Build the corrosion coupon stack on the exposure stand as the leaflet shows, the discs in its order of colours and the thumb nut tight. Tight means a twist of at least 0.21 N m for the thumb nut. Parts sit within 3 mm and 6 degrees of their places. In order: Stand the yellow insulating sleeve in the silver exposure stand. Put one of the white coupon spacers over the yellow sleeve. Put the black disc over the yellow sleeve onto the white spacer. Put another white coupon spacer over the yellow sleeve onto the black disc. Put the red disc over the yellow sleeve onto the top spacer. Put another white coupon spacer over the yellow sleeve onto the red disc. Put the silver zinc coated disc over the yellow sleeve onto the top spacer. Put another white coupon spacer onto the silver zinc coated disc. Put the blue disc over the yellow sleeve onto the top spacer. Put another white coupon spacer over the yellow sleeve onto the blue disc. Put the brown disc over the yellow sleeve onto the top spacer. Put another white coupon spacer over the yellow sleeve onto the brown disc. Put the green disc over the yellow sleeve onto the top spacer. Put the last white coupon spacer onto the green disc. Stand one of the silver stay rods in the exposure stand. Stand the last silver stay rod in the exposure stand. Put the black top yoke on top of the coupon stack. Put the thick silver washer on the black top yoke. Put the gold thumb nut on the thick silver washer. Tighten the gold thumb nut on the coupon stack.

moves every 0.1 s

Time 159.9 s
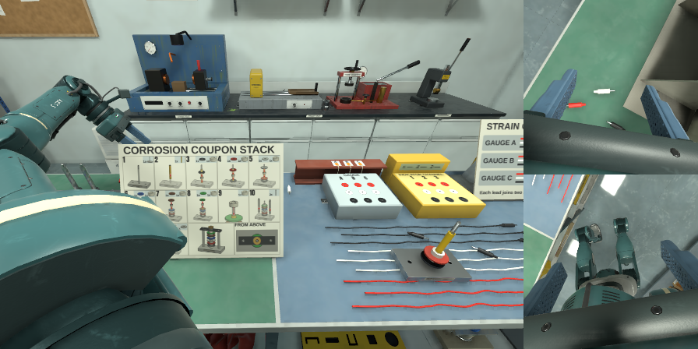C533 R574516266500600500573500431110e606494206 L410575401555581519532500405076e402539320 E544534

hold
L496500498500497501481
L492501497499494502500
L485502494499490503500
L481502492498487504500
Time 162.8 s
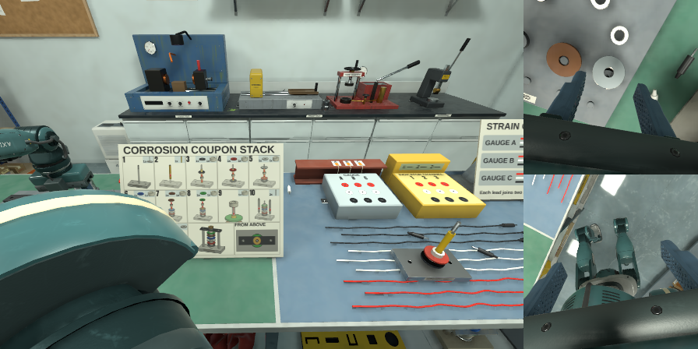C533 R574516266500600500573500431110e607494206 L369606367498599510597500523057e390528293 E544534

L500510500
hold
hold
hold
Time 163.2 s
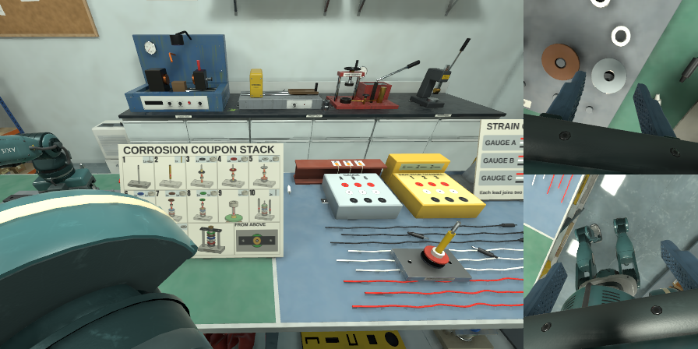C533 R574516266500600500573500431110e606494206 L369608367498599511597500523057e390529294 E544534

L500507500500497500500
L500514500500495500500
L500518501501496500500
L500519501501496500500
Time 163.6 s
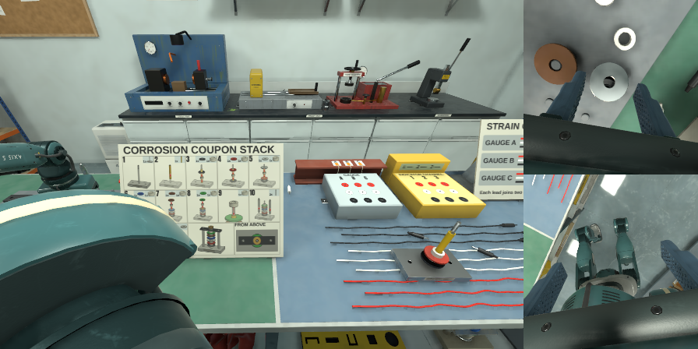C533 R574516266500600500573500431110e606494206 L369615368497599511596500529057e390530295 E544534

L500517500e500509503
L500513500
L500507500
hold
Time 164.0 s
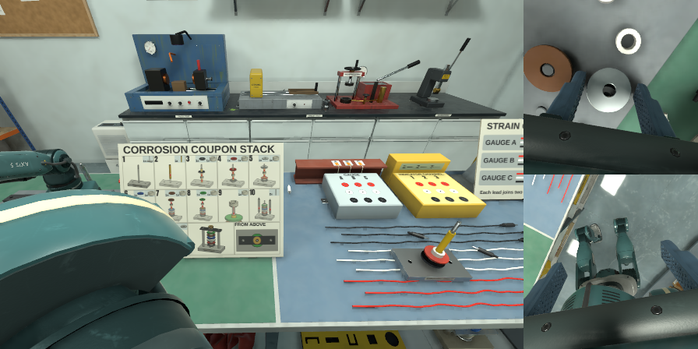C533 R574515266500600500573500431110e606494206 L369619368497599511595500531057e390533296 E544534

L500500500
L500500500500500500483
L500500500
hold
hold
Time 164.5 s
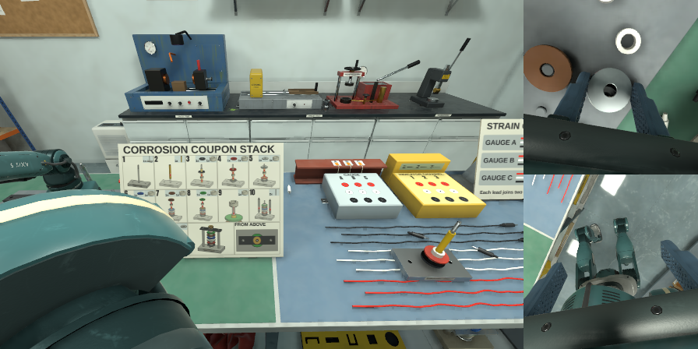C533 R574515266500600500573500431110e606494206 L369619368497599511595500530048e390533296 E544534

hold
hold
L500491500500500500490
L500481500
L500468500
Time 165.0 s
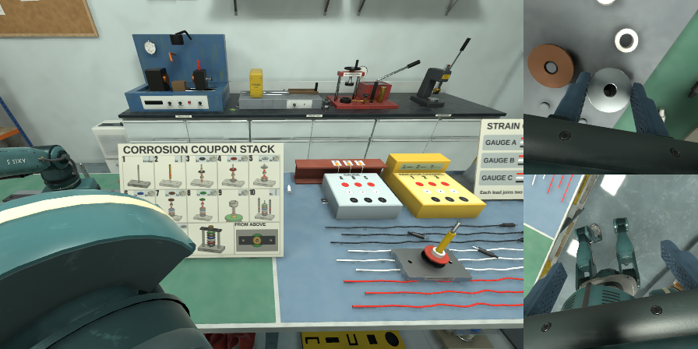C533 R574515266500600500573499431110e606494206 L369615368497599511595500531048e390531295 E544534

L501458499
L504452496500502500500
L510451493501505500500e498483480
L521458486501509500500e498484473
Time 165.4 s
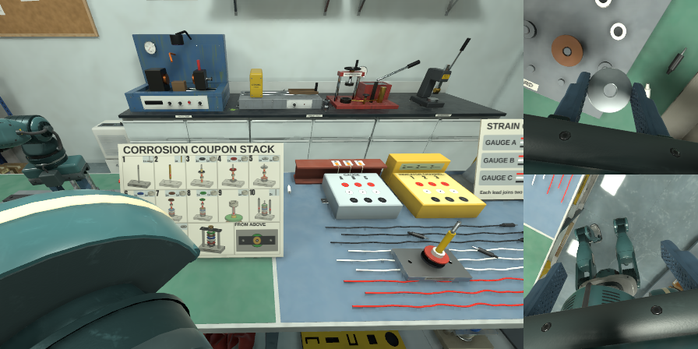C533 R574515266500600500573499431110e606494206 L371595366497599512596500527048e390523288 E544534

L530466479501513499500e499484468
L536472474501515499500e500485465
L539476472502516500500e501488464
L542480473501517499500
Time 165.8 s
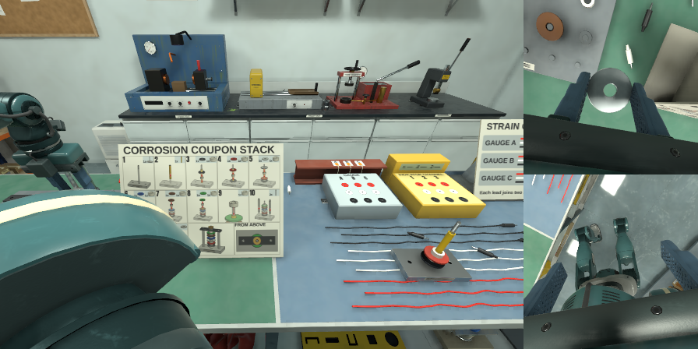C533 R574516266500600500573499431110e606494206 L386582355499599515600500506048e390517273 E544534

L544482476500516499500
L547484480500515499500
L550487484499514499500e499504491
L552491489497512499500e493519506
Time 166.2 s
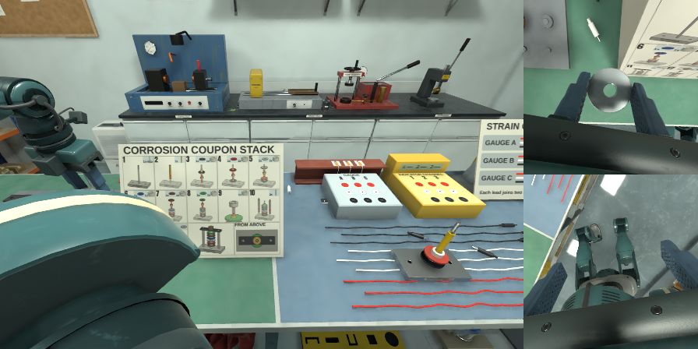C533 R574516266500600500573500431110e606494206 L407574346502599515598500482048e391515265 E544534

L553495495496510500500e493518521
L553498500495507501500e497507533
L553500504495506501500
L553502505495505501500
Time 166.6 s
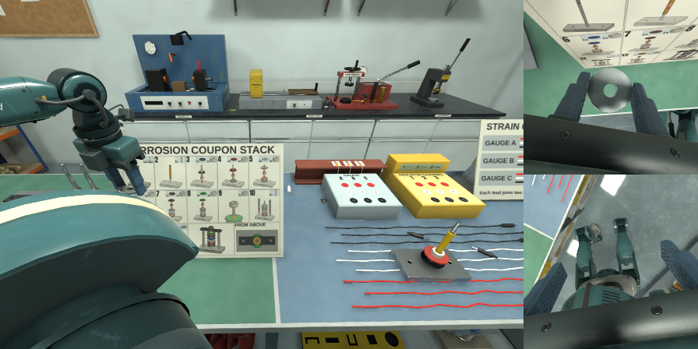C533 R574516266500600500573499431110e606494206 L430573346502600508595500470048e390518278 E544534

L553503506494505501500
L553503506495504501500e514499553
L553502505497503501500e516506552
L553501502499503500500e517517551
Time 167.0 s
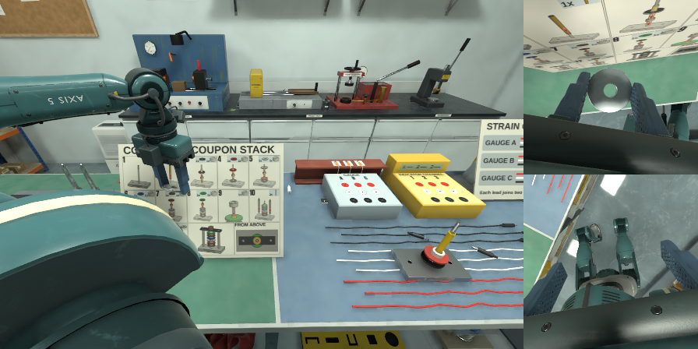C533 R574516266500600500573499431110e606494206 L454574348500600501593500464048e395519301 E544534

L553500500501501499500e521526551
L553500498503499499500
L553499497505498498500
L553498494507497497500
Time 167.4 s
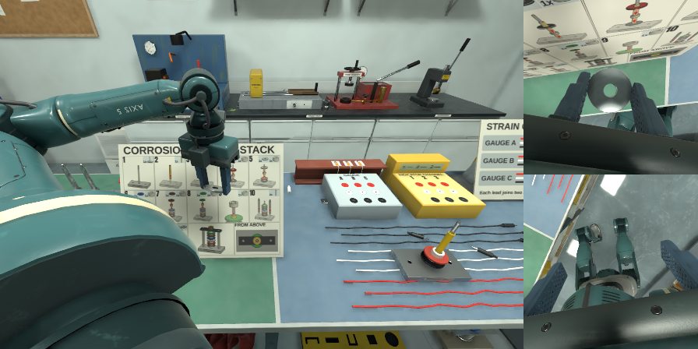C533 R574516266500600500573499431110e606494206 L478574347502600505594500465048e406534324 E544534

L552498492509496496500e550552544
L547497492511495496500e549535534
L539496491510495496500e542516524
L527497492508496497500e529506515
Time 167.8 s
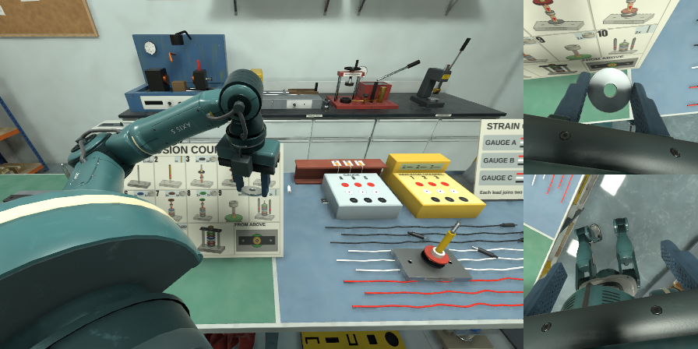C533 R574515266500600500573500431110e606494206 L498572344506598519596500472048e427550340 E544534

L519498494506497498500e521502510
L521498494506497498500e525498510
L530498493508497498500e536496513
L541497491511497497500e547492515
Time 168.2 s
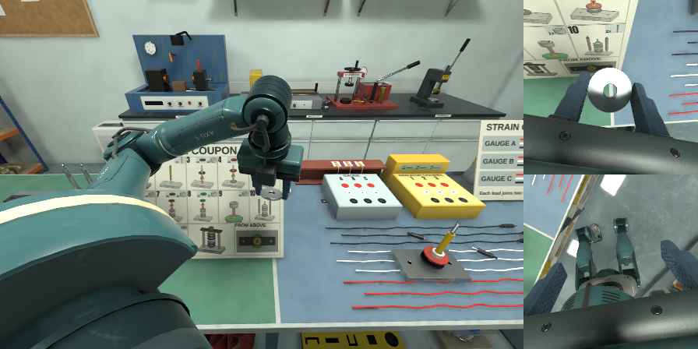C533 R574516266500600500573499431110e607494206 L509572341507595530597500477048e440550345 E544534

L548497489512498497500e553485514
L552498489510501497500e554478509
L553499490508504497500e551476505
L553500492507506497500e544475500
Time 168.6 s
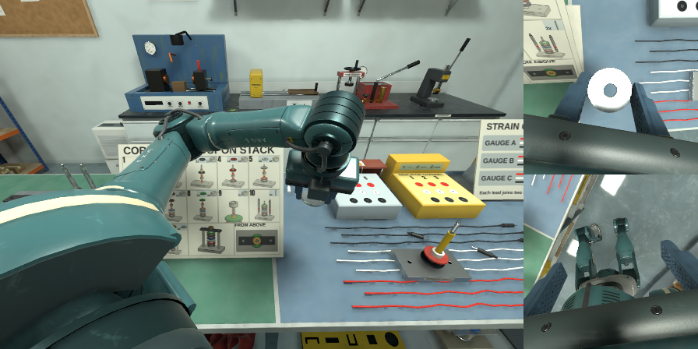C533 R574516266500600500573499431110e606494206 L531571337511589545597500476048e463542350 E544534

L554502493505508498500e541472496
L555504495503512499500e536472493
L555504496501514499500e534486492
L555505497500516499500e532498492
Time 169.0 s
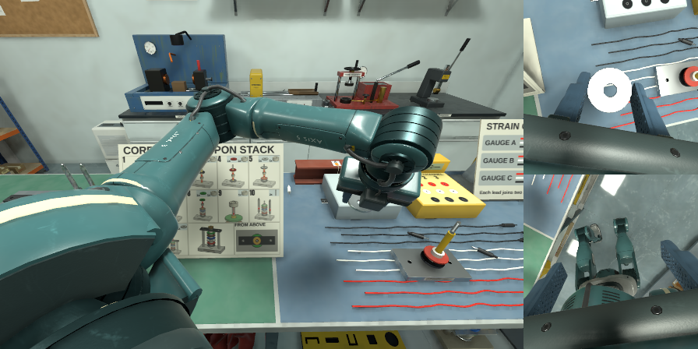C533 R574516266500600500573499431110e606494206 L556571334519586548592501461048e481531347 E544534

L555507498499518499500e529504492
L555507498498518499500e528505491
L555508498498518500500
L554509497499517500500
